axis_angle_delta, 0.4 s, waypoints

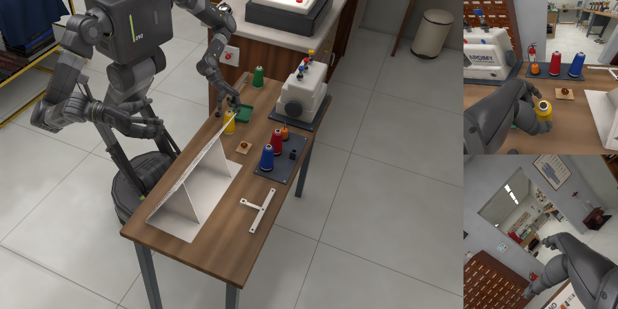R 501 -353 487, 46 88 -7, 89 -46 6, 96, tips 15 -12 123, 21 106 124, 4 106 125, -13 107 122, -28 104 102. L 369 150 103, 36 -45 -82, -79 -62 0, 36, tips 15 -12 124, 15 -82 126, 6 -44 74, -10 -40 66, -21 -39 60. Base. Camera 1235 -917 1240, -43 55 -71, 77 64 3

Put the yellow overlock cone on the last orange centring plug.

right position: 0.0 0.0 0.0
left position: 0.0 0.0 -1.0; rotation: 0.09 0.54 0.84 0.1; gripper: 3.6; thumb: 0.0 0.0 0.0; index: 0.0 0.0 0.0; middle: 0.0 0.0 0.0; ring: 0.0 0.0 -0.1; little: 0.0 0.0 0.0
base: 0.0 0.0 0.0
